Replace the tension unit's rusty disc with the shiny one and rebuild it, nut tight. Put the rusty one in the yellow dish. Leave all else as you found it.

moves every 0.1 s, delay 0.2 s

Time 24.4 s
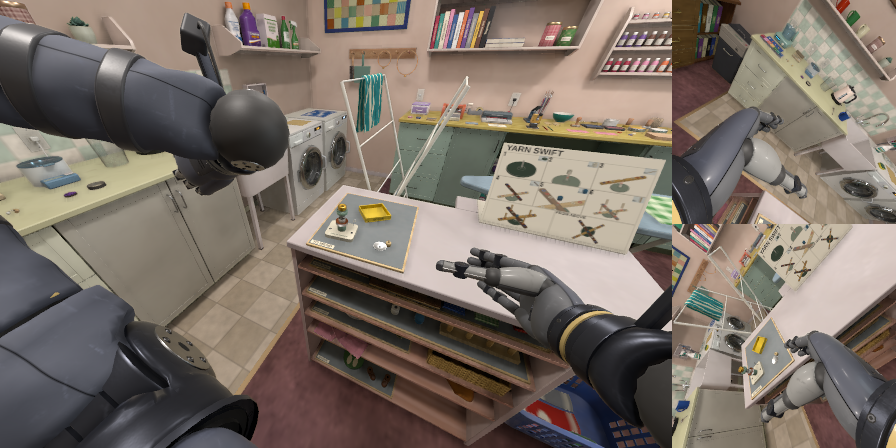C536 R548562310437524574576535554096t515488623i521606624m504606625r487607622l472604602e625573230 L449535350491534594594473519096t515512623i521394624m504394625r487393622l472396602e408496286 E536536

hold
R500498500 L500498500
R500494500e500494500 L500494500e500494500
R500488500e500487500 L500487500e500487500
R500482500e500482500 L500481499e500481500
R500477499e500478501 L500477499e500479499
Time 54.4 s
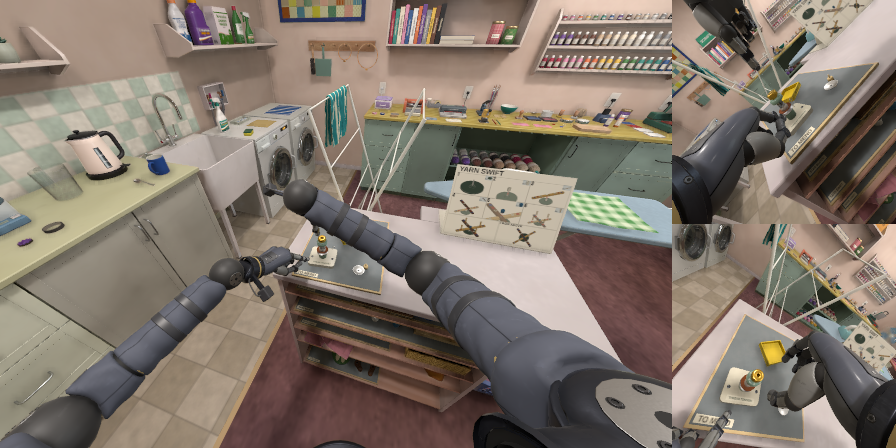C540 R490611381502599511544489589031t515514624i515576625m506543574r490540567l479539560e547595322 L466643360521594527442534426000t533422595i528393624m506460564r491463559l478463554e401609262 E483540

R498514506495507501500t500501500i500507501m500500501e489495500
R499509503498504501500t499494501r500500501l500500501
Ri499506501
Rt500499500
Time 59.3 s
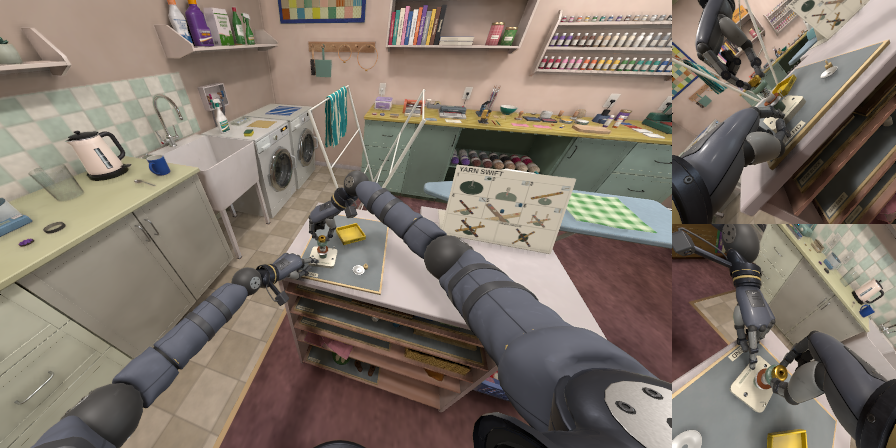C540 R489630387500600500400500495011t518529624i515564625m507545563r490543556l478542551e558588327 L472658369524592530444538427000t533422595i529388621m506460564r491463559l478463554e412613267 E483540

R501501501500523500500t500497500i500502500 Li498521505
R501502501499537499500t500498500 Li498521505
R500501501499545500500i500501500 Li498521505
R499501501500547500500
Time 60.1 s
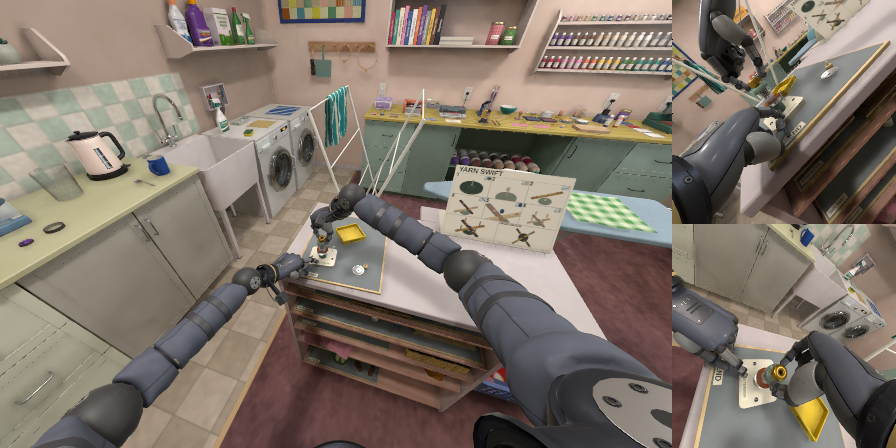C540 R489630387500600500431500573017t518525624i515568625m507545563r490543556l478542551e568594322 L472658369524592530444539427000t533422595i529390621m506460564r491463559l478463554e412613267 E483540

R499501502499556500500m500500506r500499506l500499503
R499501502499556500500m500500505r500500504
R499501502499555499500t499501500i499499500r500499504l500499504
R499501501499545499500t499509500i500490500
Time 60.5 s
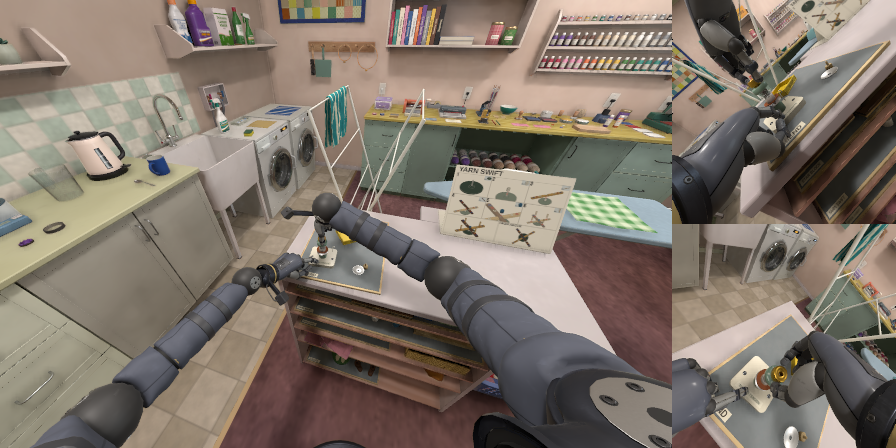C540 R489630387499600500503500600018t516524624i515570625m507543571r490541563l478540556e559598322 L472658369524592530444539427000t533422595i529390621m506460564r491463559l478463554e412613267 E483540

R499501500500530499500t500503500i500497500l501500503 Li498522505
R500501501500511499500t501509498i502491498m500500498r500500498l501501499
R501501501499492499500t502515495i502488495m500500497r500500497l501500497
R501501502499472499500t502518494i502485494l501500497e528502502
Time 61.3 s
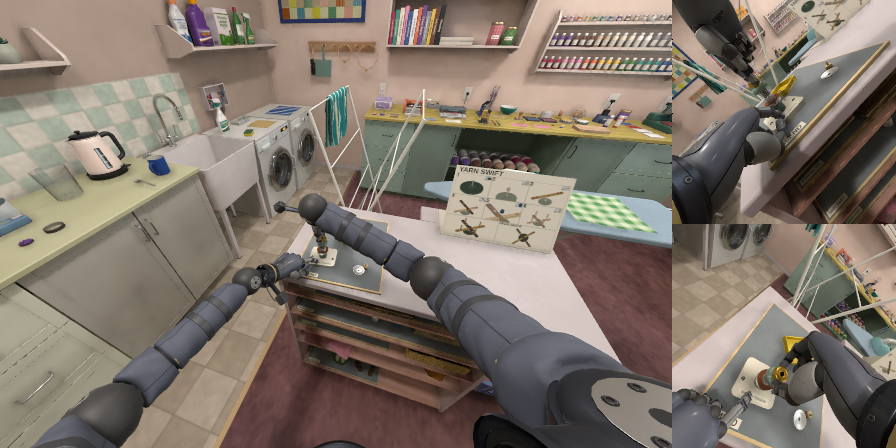C540 R489630387500600500513500599010t516528624i516563624m507544570r490540562l479539556e551598322 L472658369524592530444539427000t533422595i529390621m506460564r491463559l478463554e412613267 E483540

R500501502500447501500t499518494m500500497l500500498
R501501503500450501500e519485505 Li499522505
R501501503500452501500i502484494m500500497r500501498l500501498 Li499521505
R501501503500453501500
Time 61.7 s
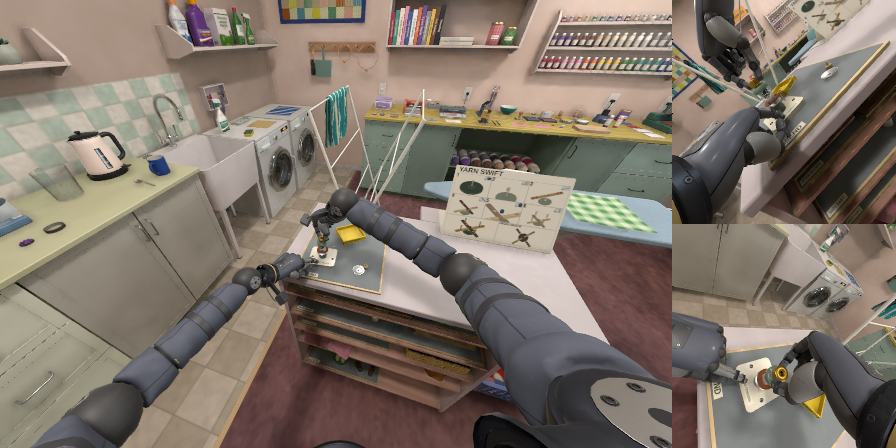C540 R488630387501600500438500578010t516529624i516563625m507544566r491540559l479539554e567596322 L472658369524592530444539427000t533422595i529390622m506460564r491463559l478463554e412613268 E483540

R501501503499454501500
R501501503499454501500t499515496i503485495m500501499
R500501503500460501500t499507498i501493498
R500500503500471501500t500499500i500499500m500500501
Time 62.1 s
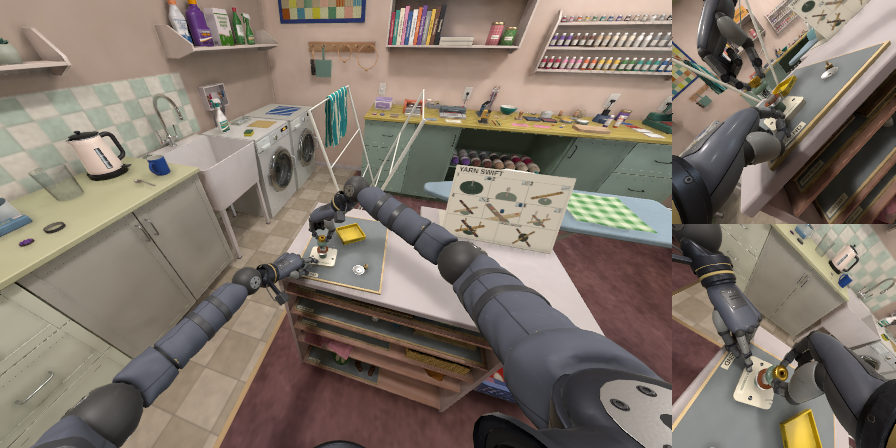C540 R489630387500600500402500521009t517530624i515564625m507544564r491540557l479540552e565590325 L472658369524592530444539427000t533422595i529390622m506460564r491463559l478463554e412613268 E483540

R500500503500489500500t500498500i500501500
R500501502500508500500t500497500i500502500 Li498521504
R500501502500525500500t500497500i500503500
R501501501500538500500
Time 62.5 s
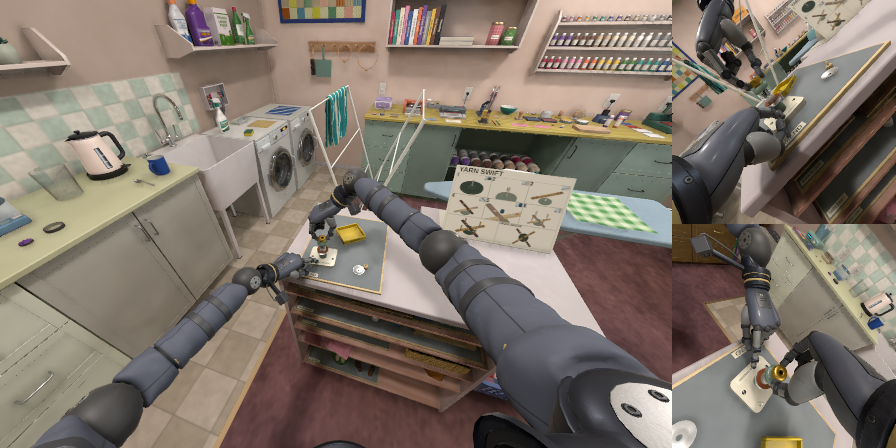C540 R489630387500600500400500491013t517527624i515566625m507544564r491540557l479540552e555585328 L472658369524592530444539427000t533422595i529390622m506460564r491463559l478463554e412613267 E483540

R500501501499545500500
R499501501499547500500t499499500m500499503r500500503l500499503
R498501501500547500500t499498500i500501500m500500506r500500504
R498502501500549500500t498498500m499500506
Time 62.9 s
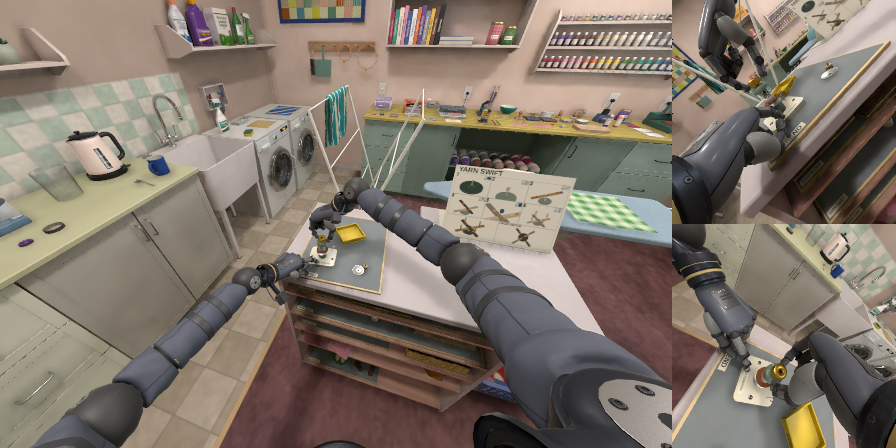C540 R489630387500600500411500546016t517525624i515569625m507544565r491540557l479540552e566591324 L472658369524592530444539427000t533422595i529390621m506460564r491463559l478463554e412613267 E483540

R499501501500551500500i500501500m499500506r499501504l500501503 Li498521505
R499501501500553500500i500501500r499500504l500500503
R499501502500555500500r499501503l500500503
R499501502499556500500m500501502r500500502
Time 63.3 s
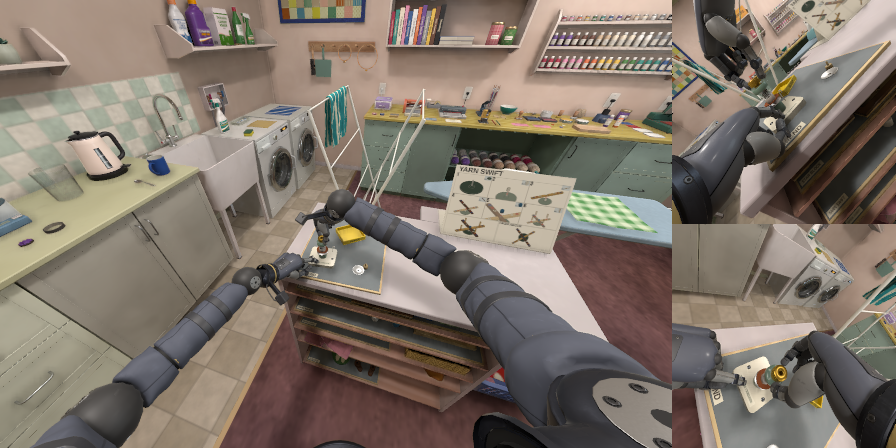C540 R489630387500600500465500594018t515523624i515570625m506543572r490541562l478540556e567595322 L472658369524592530444539427000t533422595i529390621m506460564r491463559l478463554e412613267 E483540

R499501502499555499500t500501500i500499500r500500502l501499502
R499501501499543499500t500509500i500490500
R499501500499529499500t500502500i500497500
R501501501499516499500t500499501i500499500
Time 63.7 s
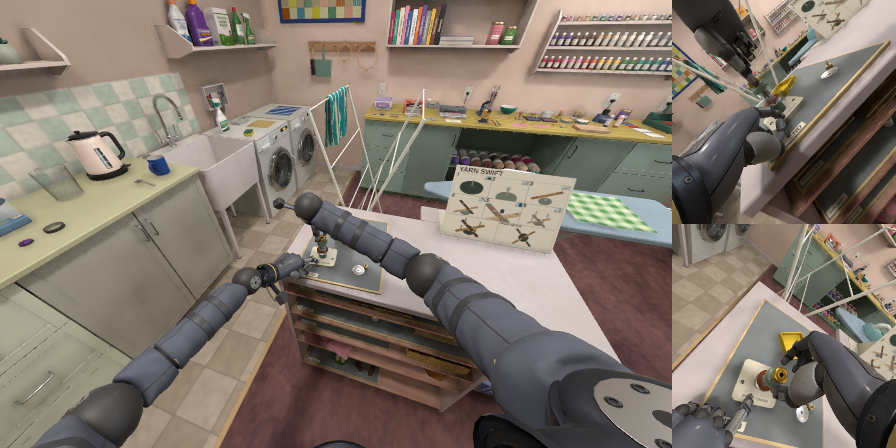C540 R489630387499600500542500591018t515524624i515570625m506544574r490541566l479539559e549597322 L472658369524592530444539427000t533422595i529390621m506460564r491463559l478463554e412613267 E483540

Ri500495500
Rt500498500i500496500 Li498522506
Ri500495500
Rt500507499i500496499
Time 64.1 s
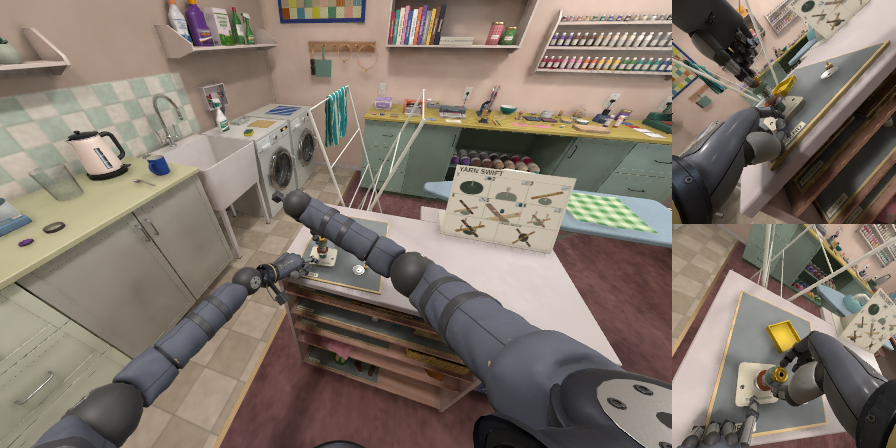C540 R489629387499600500559500581015t515524625i515564626m506544574r490541566l479539560e541596322 L472658369524592530444538427000t533422595i529390621m506460564r491463559l478463554e412613267 E483540

Rt501515497i502489496m500500497r500500498l500501498
R499502501t502520495i503483494r500500497l501500497 Li498521505
R498502501m500500497l501500497
Ri502483494m500500497r500500497l501500497
Rm500500497r500500497
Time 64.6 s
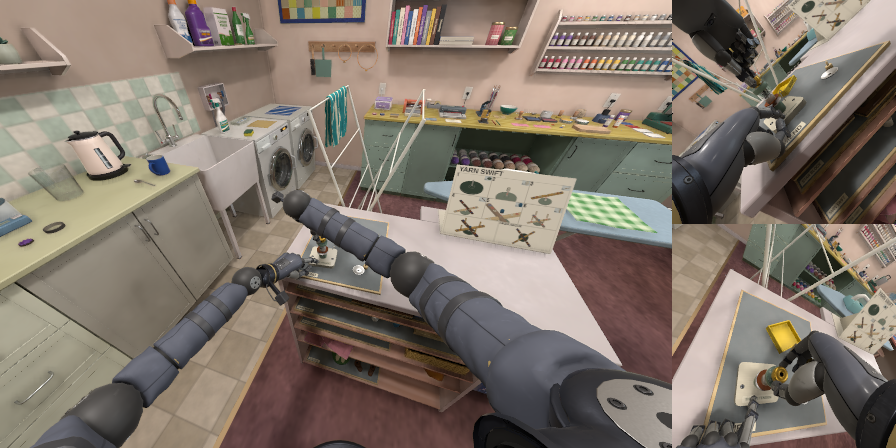C540 R489630387499600500559500581011t515527624i516562625m506544572r490541564l479539558e540595322 L472658369524592530444539427000t533422595i529390622m506460564r491463559l478463554e412613267 E483540

Rt503519495i503481493m500500497l500500498
Rm500500497r500500497l500500498
R499501501500497500500t503517495i503483494m500500497l500500498
R499501501500490500500t502516496i502485495m500500497r500501497l500501498
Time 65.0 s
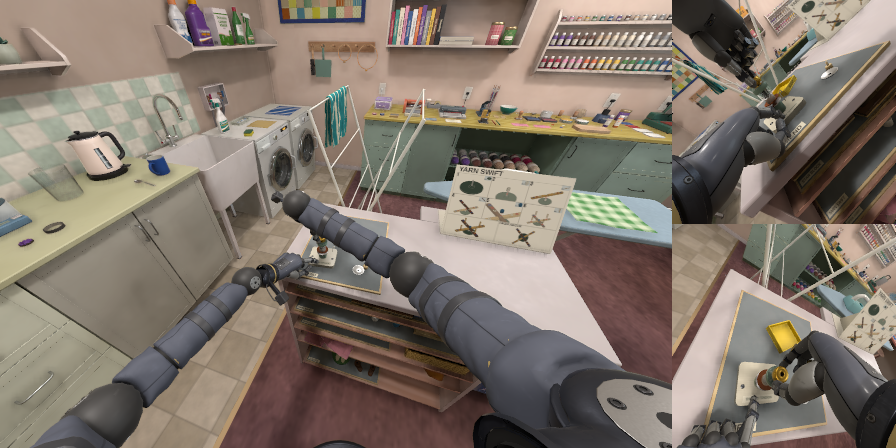C540 R489630387500600500559500581011t514528624i515562625m506544569r490540561l479539555e540595322 L472658369524592530444539427000t533422595i529390622m506460564r491463559l478463554e412613267 E483540

R499501501500478500500t502514496i502486495m500500497r500501497l500501498
R499501501500462500500m500500497e538504501 Li499520504
R499501501500450500500t501513497i502486496r500501498l500501499
R500501501500446501500t501512497i502487496m500501498l500501499 Li499521504
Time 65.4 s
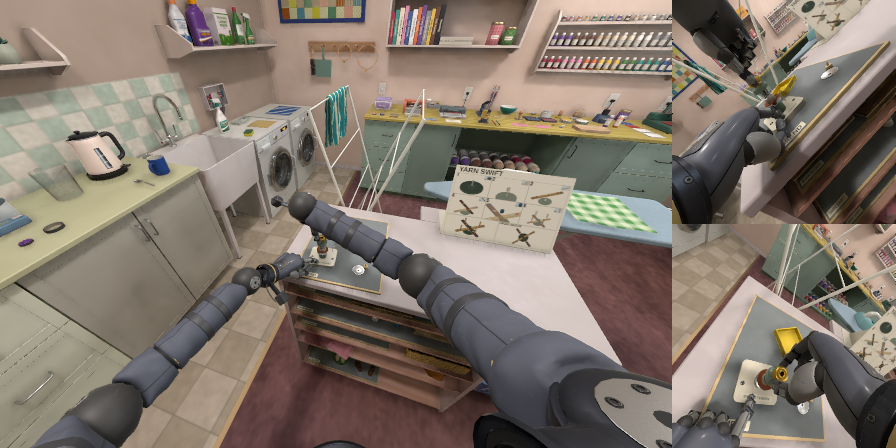C540 R489630387500600500538500593011t515528624i515563625m506544565r490541557l479540552e545597322 L472658369524592530444539427000t533422595i529390622m506460564r491463559l478463554e412613267 E483540

R500501501500445501500r500501499
R499501501500445500500r499502499l500501499e532489501
R499501501500447500500t500511497i502486496l500501500e523482505
R500501502500451501500 Li498521505
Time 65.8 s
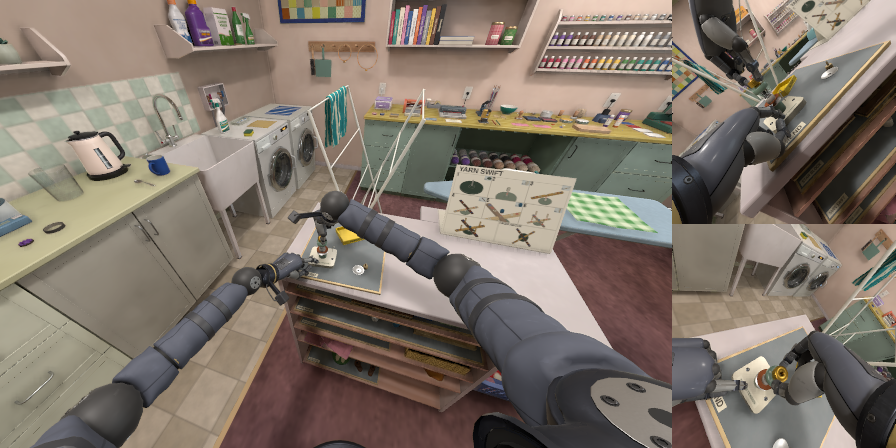C540 R488630386500600500459500591011t516528624i515563625m506545563r490542556l478541551e563597322 L472658369524592530444539427000t533422595i529390621m506460564r491463559l478463554e412613267 E483540

R500501502499454501500
R500501502499455500500
R500501502500454500500 Li498521505
R500501502500458501500t499506499i501493498 Li498521505
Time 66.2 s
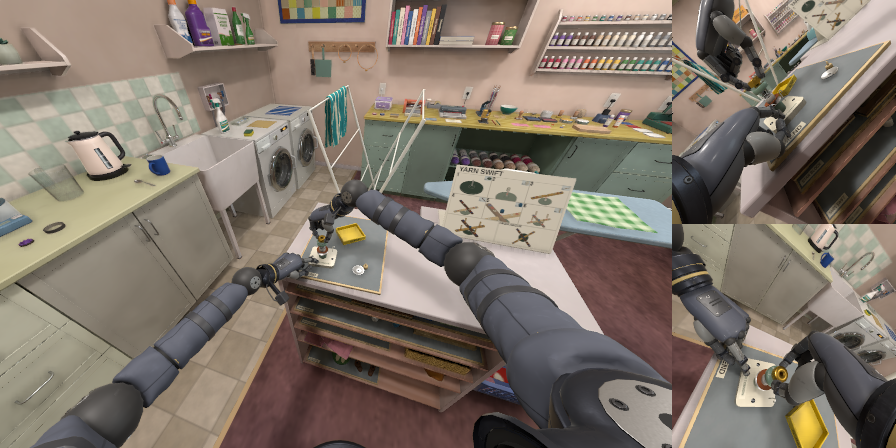C540 R488630387500600500409500542011t516528624i515563625m506545562r489543556l478542551e568590324 L472658369524592530444539427000t533422595i529390621m506460564r491463559l478463554e412613267 E483540

R500501501500468501500t499501500i500499500
R500501501500483500500t499499500i500502500
R500501501499502499500t499498500i500503500
R501501501499520499500t499497500i500504500
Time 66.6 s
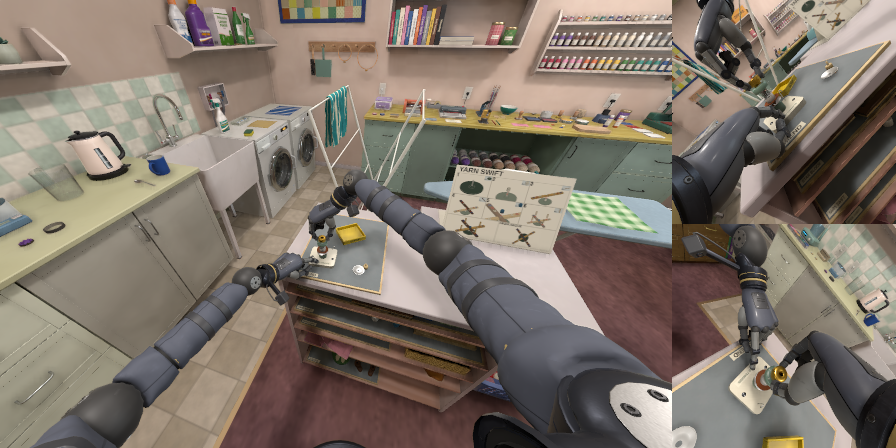C540 R488630387499600500401499490013t517526624i515564626m506545562r489543556l478542551e557586328 L472658369524592530444539427000t533422595i529390621m506460564r491463559l478463554e412613267 E483540

R501502501500535499500t500496500i500506500m500500502r500499502l500499501
R500502501500544500500t500498500m500499505r500498503l501498503
R499501501500546500500m500499506r500498507l501498506
R499500501499545500500t499500500m500500506r500499504l501499503 Li498521506
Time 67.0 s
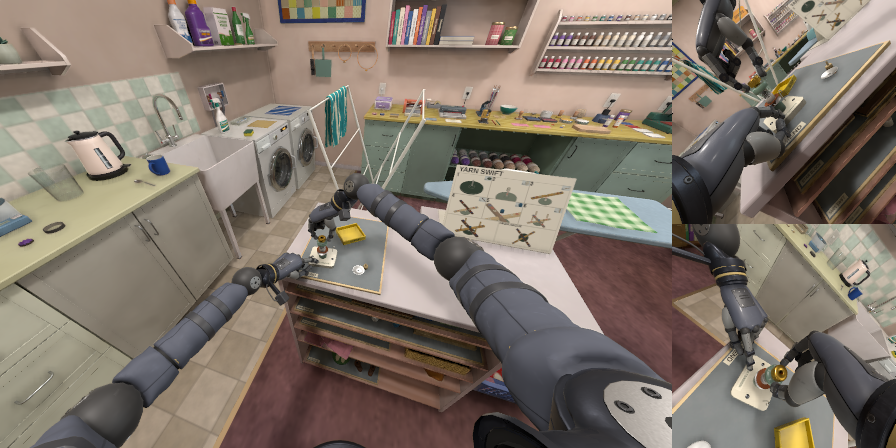C540 R489630387500600500403500525019t516523624i515569626m506545563r490543557l478542551e563588326 L472658369524592530444539427000t533422595i529390621m506460564r491463559l478463554e412613267 E483540

R499501501499546501500m500500506l500500502e501511495
R499502502500548500500m500499505r500500502l500500502
R499502502500550500500m500499504
R499501502500553500500 Li498520505
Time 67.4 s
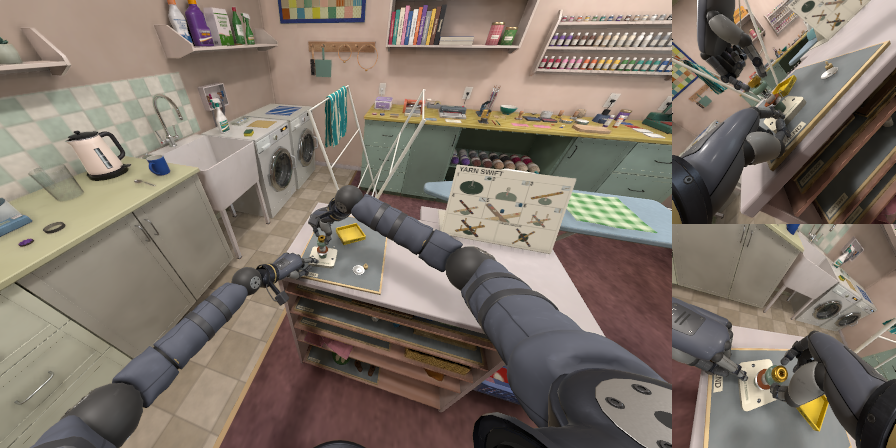C540 R489630386500600500441500581020t515522624i515571626m506544571r490541561l478540556e569592323 L472658369524592530444539427000t533422595i529390622m506460564r491463559l478463554e412613267 E483540

R499501502499556499500r500500502l501500502 Li498521505
R499501502499556499500t500501500
R499501501499550499500t500505500i500495500r500499502l501499502e453494502 Li498520505
R500502500499536499500
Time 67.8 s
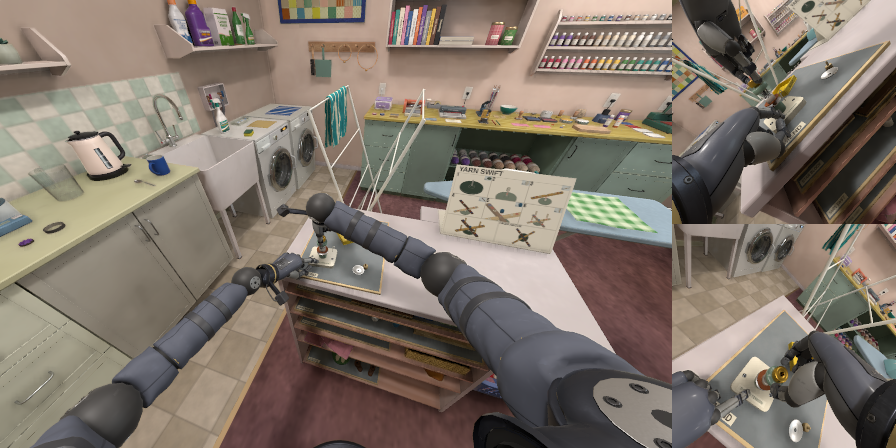C540 R488629387499600500515500599020t515522624i515571626m506543574r490541564l478540558e557596323 L472658369524592530444539427000t533422595i529390622m506460564r491463559l478463554e412613267 E483540

R500501501499519499500t500505500i500494500
R500502501499500499500t500502500i500498500
R500501502500481499500t500506498i500493498m500500499r500500499l500500499 Li498519504
R501501502500462500500t501511497i502489497m500500497r500500497l501500497
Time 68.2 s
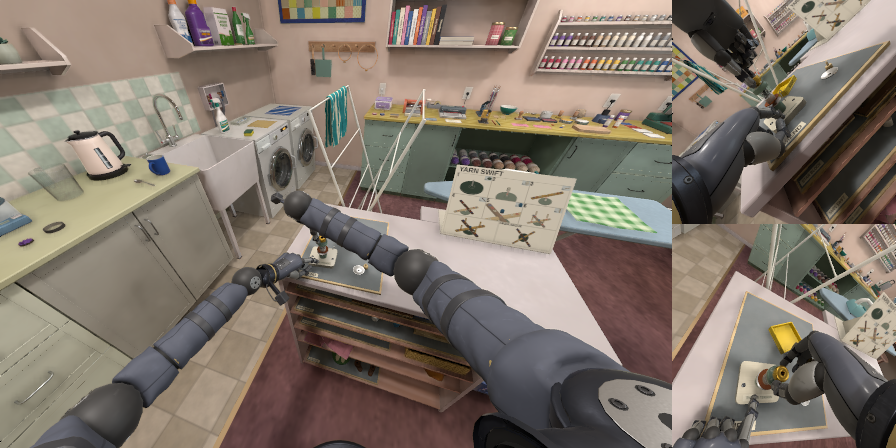C540 R488629387499600500555500583013t515527625i515566626m506543574r490540566l479539560e543595323 L472658369524592530444539427000t533422595i529390622m506460564r491463559l478463554e412613267 E483540

R501502501499450500500t501513496i502487496
R501501501500445500500i502489497m500500497r500500497e548497499 Li498521505
R501501501500445501500m500500497r500500497l501500497 L498513498
R500501502500447501500t499512497i501489497m500500497
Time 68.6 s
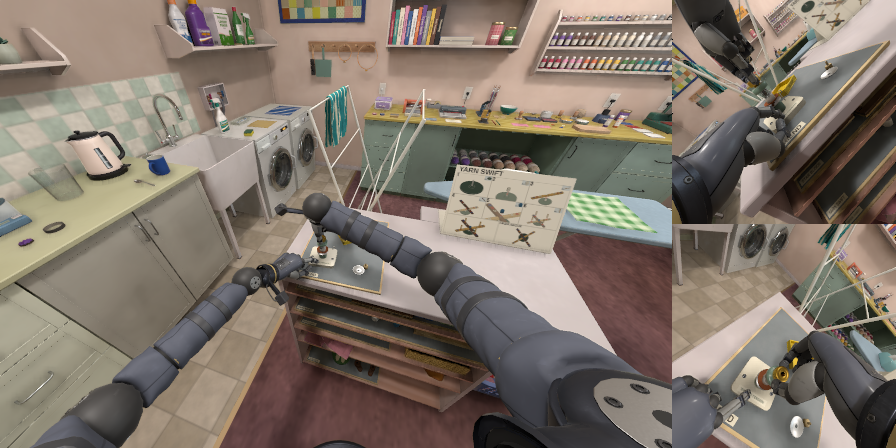C540 R488630387500600500500500600010t516529624i516564625m507543571r490540563l479539557e555596323 L472658369524592530444539427000t533422595i529390621m506460564r491463559l478463554e412613267 E483540

R500501502500450501500m500500497r500500497e523486503
R501501503500452501500m500500497r500501497l500500498
R501501503500454501500
R500501503500455501500m500500497r500501497l500501498
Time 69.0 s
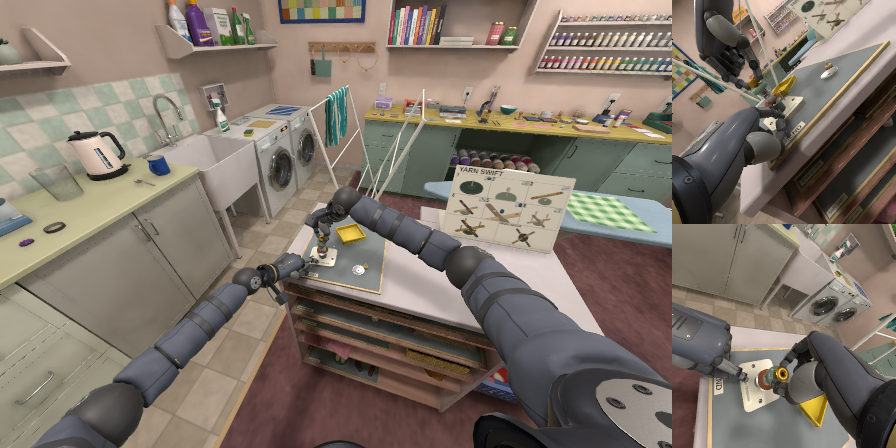C540 R488630386501600500431500572010t517529624i515564625m507544568r490540560l479539555e569592323 L472658369524592530444539427000t533422595i529390621m506460564r491463559l478463554e412613268 E483540

R500501503499455501500
R500501503499457501500t498508498i501492498
R500501503500466501500t499502499i500498499m500500501r500500501l500499501
R499500503500479500500t500499500i500501500m500500502 Li499521505
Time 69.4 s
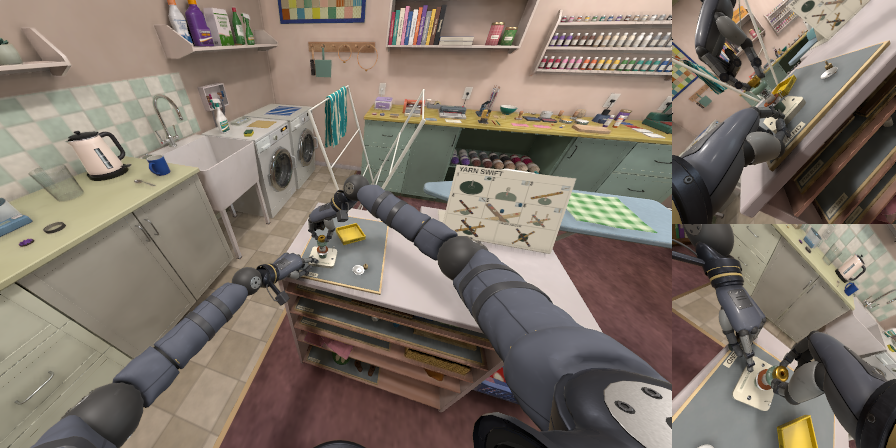C540 R488630386500600500401500514010t517529624i515564625m507544565r490541557l479540552e565588326 L472658369524592530444539427000t533422595i528390621m506460564r491463559l478463554e412613268 E483540

R499500503500497500500t500498500i500502500
R500501502500514500500t500497500i500503500
R501502502499531500500t499498500i500503500 Li498522505
R500501501499542500500
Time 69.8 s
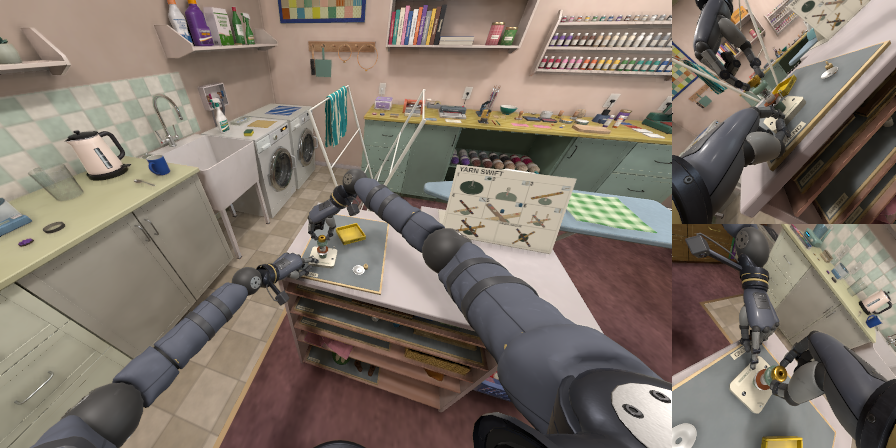C540 R489629387500600500400500494014t517526624i515566625m507544566r490541558l478539553e557584328 L472658369524592530444539427000t533422595i529390621m506460564r491463559l478463554e412613267 E483540

R499501501500545500500t499498500i500502500m500500504r500500502l500500503
R499501501500545500500t499499500i500502500m500500506
R499501501499546500500t499499500m500500506r500499506l501500503
R499501501499548500500m500499503
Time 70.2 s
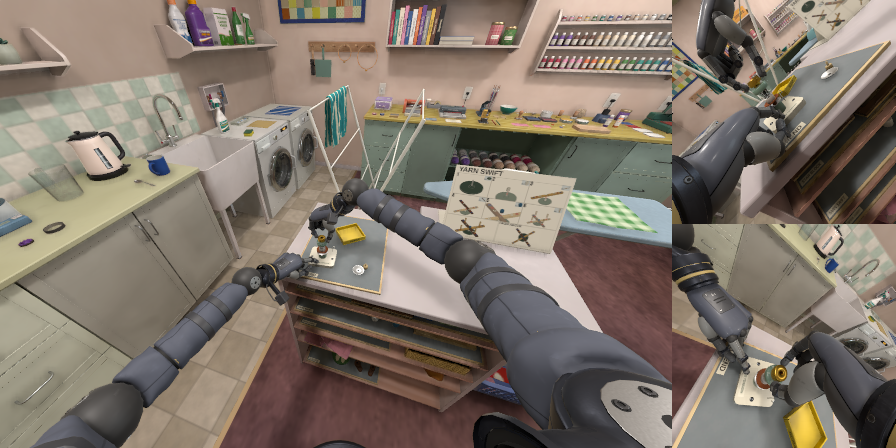C540 R488629387500600500414500551017t516524624i515569625m507543568r490541559l478539555e568589325 L472658369524592530444539427000t533422595i529390621m506460564r491463559l478463554e412613267 E483540

R499501501500549500500m499500502r500500504l501500502
R499501502500552500500r500500502
R499502502500555500500m500501501r500500502l500500502
R499502502499556499500
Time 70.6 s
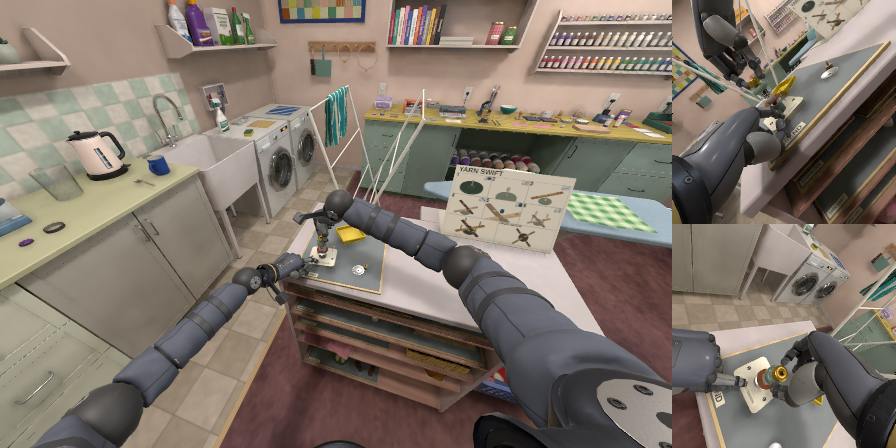C540 R488629386499600500468500595018t516524624i515570625m506543573r490540565l479539557e567592324 L472658369524592530444539427000t533422595i529390621m506460564r491463559l478463554e412613267 E483540

R499501502499553499500t499504500i500497500m500500501
R499501501499541499500i500496500
R500502500499527499500i500496500
R501501501499513499500t500504500i500496500
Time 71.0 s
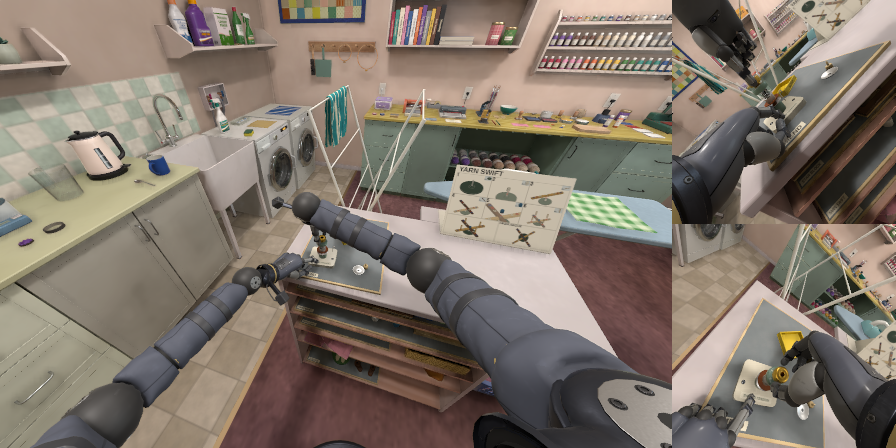C540 R488629387499600500544500590016t515525624i515569625m506543574r490540566l479539559e549594324 L472658369524592530444539427000t533422595i529390621m506460564r491463559l478463554e412613267 E483540

Rt500501500i500499500 Li498521506
Rt501506499i501495499m500500499r500500499l500501499
Rt501510497i501490497m500500497r500500497l501501498
R500502501500499500500t501512497i501489497l501500497
R500501501500492500500t501512497i501488497m500500497r500500497l501500497 Li498520505
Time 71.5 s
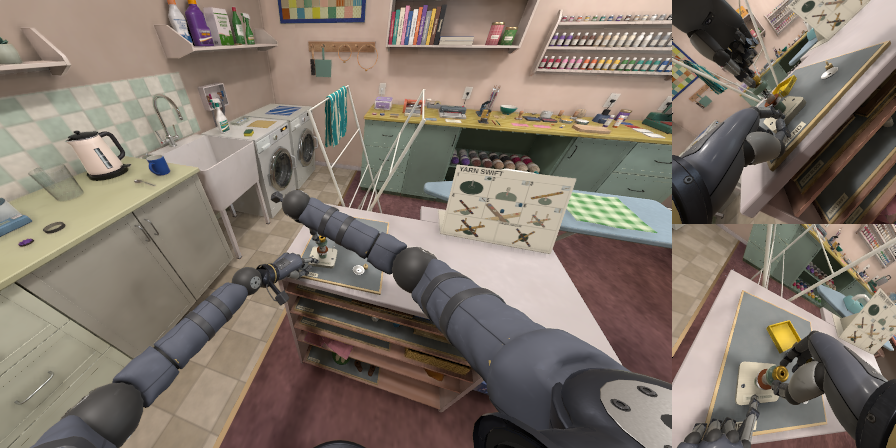C540 R488629387499600500559500581012t515528624i516566625m506543574r490540566l479539559e542593324 L472658369524592530444539427000t533422595i529390622m506460564r491463559l478463554e412613267 E483540

R500501501500482500500m500500497r500500497
R500501502500467500500m500500497r500500497l500500498
R500501502500454500500t500511497m500500497r500500497l500500498e546500501 Li498519505
R501501502500446500500
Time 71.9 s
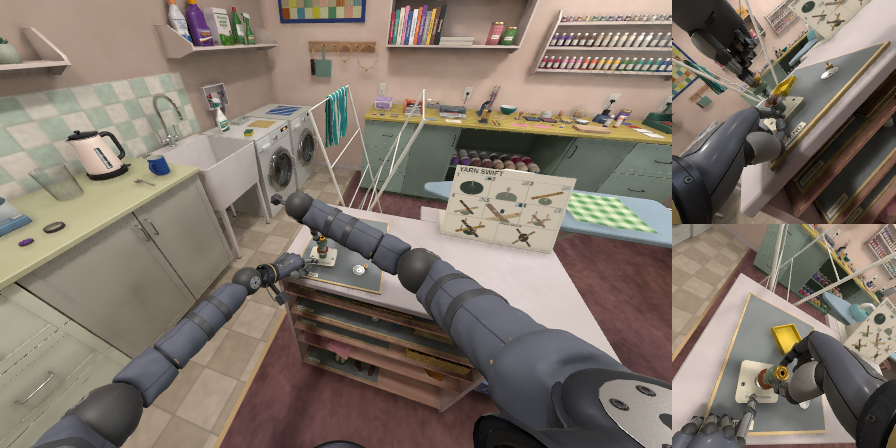C540 R489629387500600500548500588010t516530624i515565625m506543570r490540562l479539555e546594324 L472658369524592530444539427000t533422595i529390622m506460564r491463559l478463554e412613267 E483540

R501501502499444500500m500500497r500500497l500501498 Li499519504
R500501502499447501500
R500501502500450501500m500500497r500501498l500501498e526487501
R500501502500452501500 Li498521504
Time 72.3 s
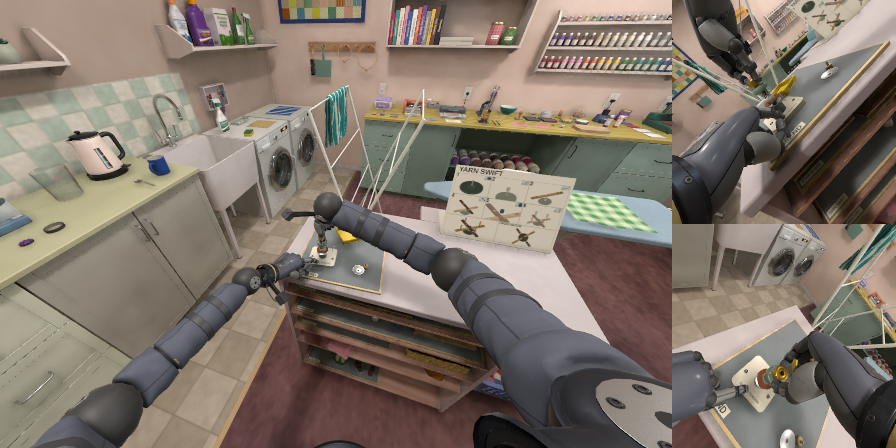C540 R488629386501600500475501597010t516529624i515565625m506543567r491540559l479539553e564594324 L472658369524592530444539427000t533422595i529390622m506460564r491463559l478463554e412613267 E483540

R500501502500454501500
R500501503499455501500t499511497m500501498r499501499l500501499
R500501503499455501500
R500501503500456501500t499510497i502490497m500501499 Li499521505
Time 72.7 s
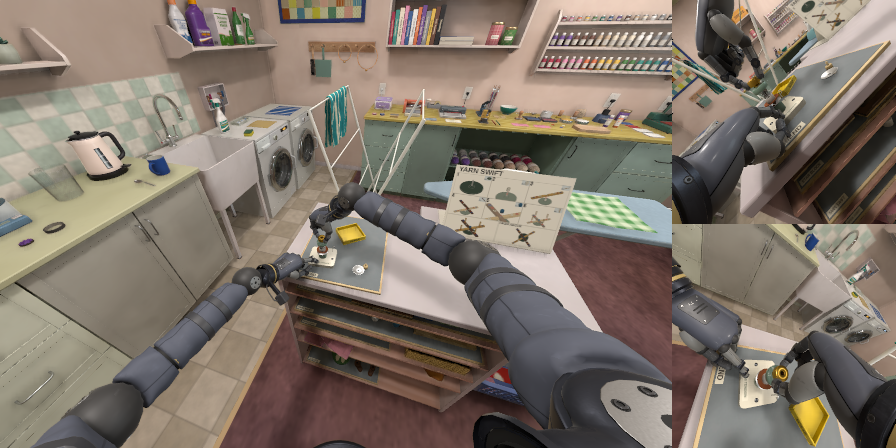C540 R488629386501600500417500556010t516529624i515565625m506543564r491541557l479540551e570589325 L472658369524592530444539427000t533422595i529390621m506460564r491463559l478463554e412613267 E483540

R499501502500463501500t500504499i501496499m500500501 Li499522505
R499501502499474500500t500499500i500501500m500499501r501499501l500499501
R499501502499492500500t500498500i500502500m500499501
R500501501499509500500t499497500i500503500 Li498522505
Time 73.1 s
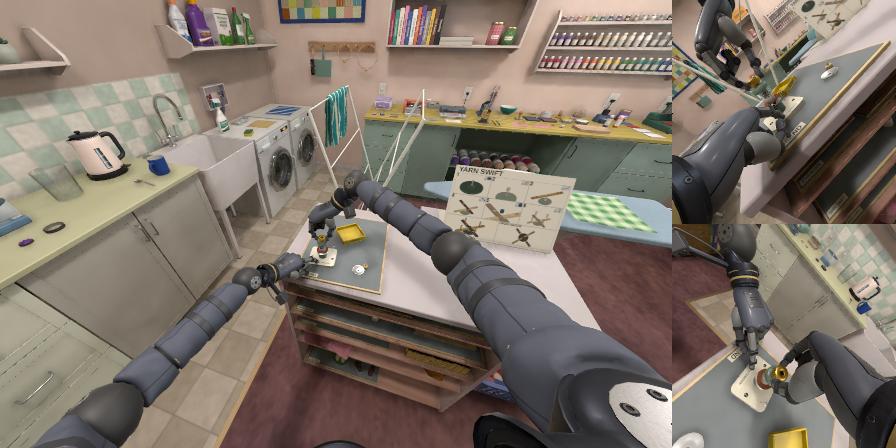C540 R489629387500600500400500498011t517529624i516565625m506544563r490541557l478541551e560585328 L472658369524592530444539427000t533422595i529390621m506460564r491463559l478463554e412613268 E483540

R500501501500526500500t499497500i499504500
R500501501500538500500
R500501501499543500500t499498500i500502500m500500504r499500503l501499502e526514490
R499501501499545500500m500500506r499499504l501499505e515516490
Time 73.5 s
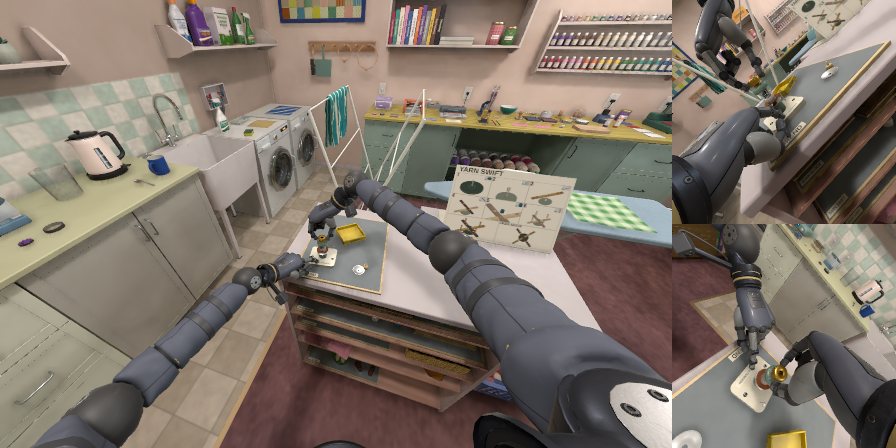C540 R489629387500600500400500507015t516526624i515568625m506543564r491540558l478540552e562586327 L472658369524592530444539427000t533422595i529390621m506460564r491463559l478463554e412613267 E483540

R499501501500546500500t499499500m500501507
R499501502500547500500m500500506r500501504 Li498522506
R499501502500548500500m500500502r500501504l500500502
R499501502499551500500m500500502l500500502 Li498522506
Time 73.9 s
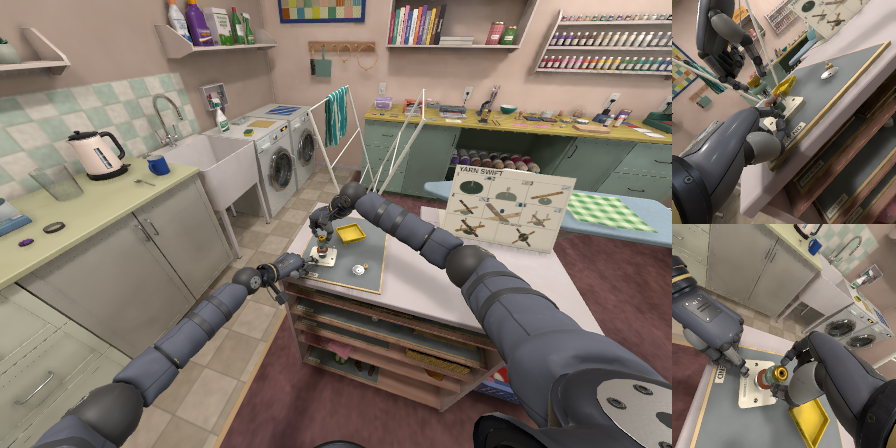C540 R489629386500600500425500567018t516524624i515570625m507543569r490539561l479539556e570592323 L472658369524592530444539427000t533422595i529391621m506460564r491463559l478463554e412613267 E483540

R499502502499554500500m500500502
R499502502499556499500r500500501l500500502 Li498521505
R499502502499555499500t500501500r500500501 Li498520505
R499501501500546499500t500505500i500496500
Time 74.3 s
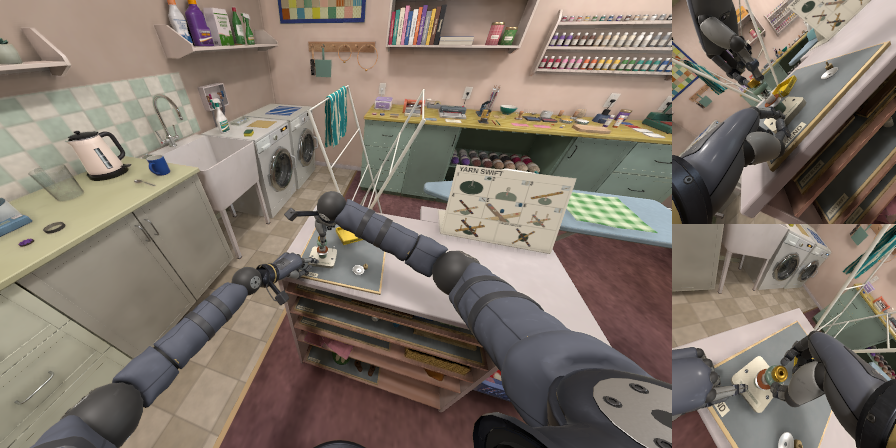C540 R488629387499600500490500600018t515524624i515570625m507543573r490540565l479539558e561596323 L472658369524592530444539427000t533422595i529391622m506460564r491463559l478463554e412613268 E483540

R500502500499532498500
R500502501499513499500t500504500i500496500 Li499519505
R500501502499494499500t499500500i499500500
R501501502500475500500t500504499i500496499m500500499r500500499l500500499e527501502 Li499519504
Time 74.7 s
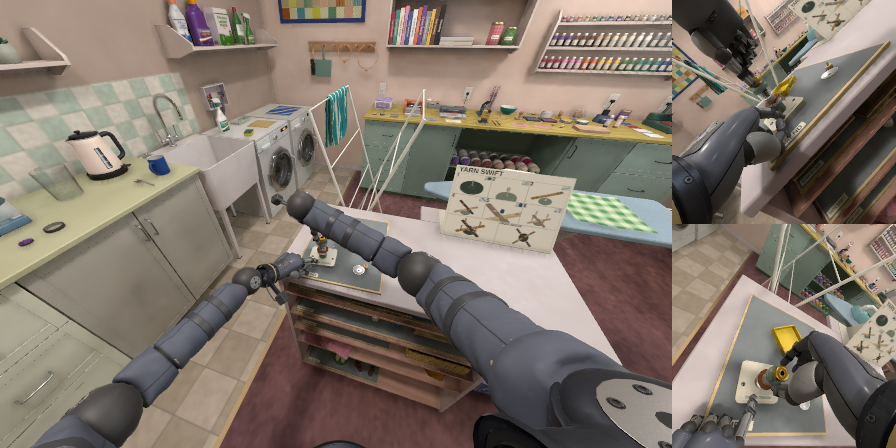C540 R489629387499600500554500584013t515527624i515568625m507543574r490540566l478539560e543595323 L472658369524592530444539427000t533422595i529390622m506460564r491463559l478463554e412613267 E483540

R501502501500458500500t500509498i501491498m500500497r500500497l501500497
R501502501500448500500t501513497i502487497 Li498519504
R501501501499444500500i502489497m500500497r500500497 Li498521504
R501501501500445500500t499513497m500500497r500500497l501500498e539492500
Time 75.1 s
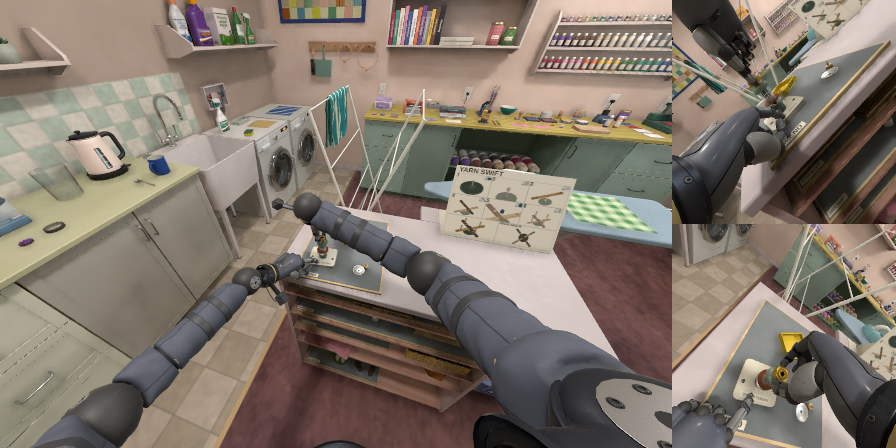C540 R488629387500600500525500597011t516528624i515565625m507543573r490540565l478539558e552596323 L472658369524592530444539427000t533422595i529390621m506460564r491463559l478463554e412613267 E483540

R501501502500448501500i501489497m500500497l501500498
R501501502500451501500m500500497r500500497l500500498e520486503 Li498521505
R501501503500453501500m500500497r500500497l500500498 Li498522505
R501501503500454501500
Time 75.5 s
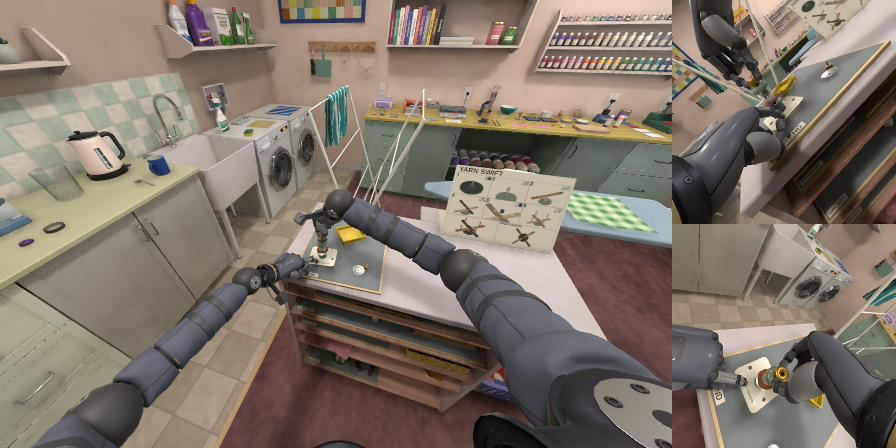C540 R488629386500600500448500585009t517530624i516564625m507543569r490540561l479539555e568593323 L472658369524592530444539427000t533422595i529390621m506460564r491463559l478463554e412613267 E483540

R501501503500454501500i502489497m500500497r500501497l500501498
R500502504500454501500
R500501504500459501500t499506498i501494498m500500499r500500499l500500499
R500501503500469501500t500501500i500499500m500500501r500499501l500499501
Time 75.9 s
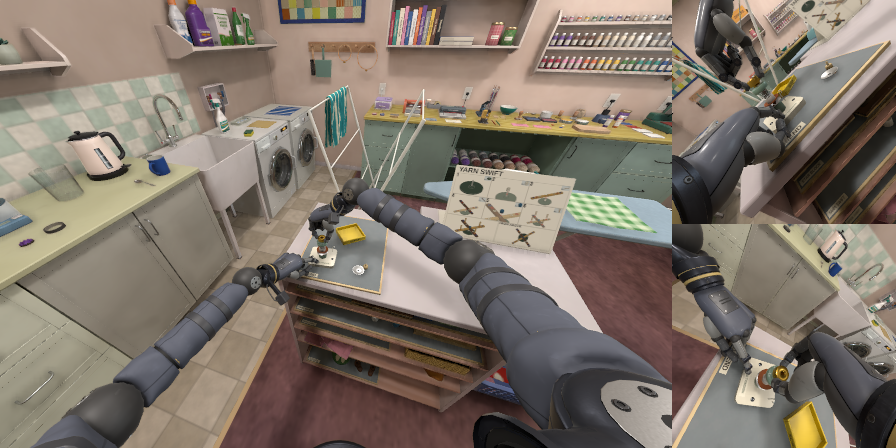C540 R488629386500600500406500533009t517530624i515565625m507543566r490540558l479540553e567589325 L472658369524592530444538427000t533422595i529390621m506460564r491463559l478463554e412613268 E483540

R499501502500484500500t499498500i499501500m500500502 Li498523506
R499501502500502500500t499497500i500502500r500500501
R500501502500520500500t499496500i500503500
R501502502499535500500t499497500i500504500 Li498522505
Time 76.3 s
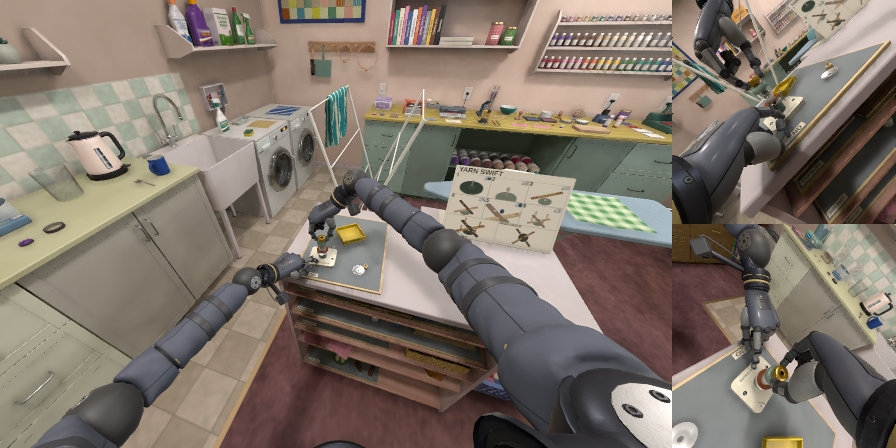C540 R489629386500600500401500489011t518528625i515566625m507543565r491540558l478539553e557585328 L472658369524592530444539427000t533422595i529390621m506460564r491463559l478463554e412613268 E483540

R500502502499543500500t499497500i500502500m500500501r500500501l501500501
R499501501500546500500i500501500m500500504r500500502l500500502 Li498521505
R498500501500546500500t498499500m499500506
R499501501499546501500i500501500m499500506r499501504l500501504
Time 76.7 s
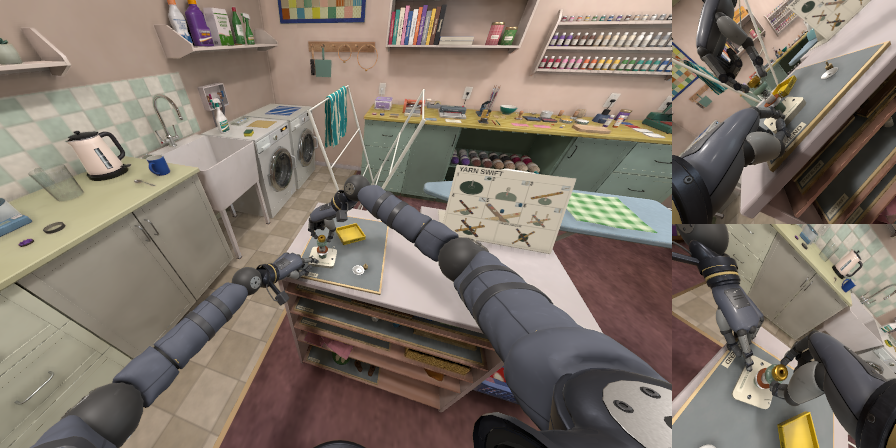C540 R489630387500600500406500533017t517524625i515570625m507543566r491540559l479539554e567589325 L472658369524592530444539427000t533422595i528391622m506460564r491463559l478463554e412613267 E483540

R499501502499548500500m500500502r500500504l500500503
R499502502500550500500m500500502r500500504l500501503
R499502502500553500500r500500502l500500502 Li499521505
R499502502499555499500r500500502
